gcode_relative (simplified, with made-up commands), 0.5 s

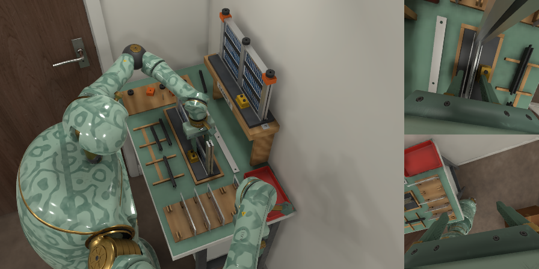R 438 -257 268, 1 0 -100, 0 -100 0, 110. L 458 204 62, 1 -19 -98, -100 -4 0, 37. Base. Camera 176 -625 1259, 20 58 -79, 95 -32 1

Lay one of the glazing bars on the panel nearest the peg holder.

T2 G91 G1 X-0.4 Y0.2 Z75.3 A1.2 B1.2 C9.9 S37.5
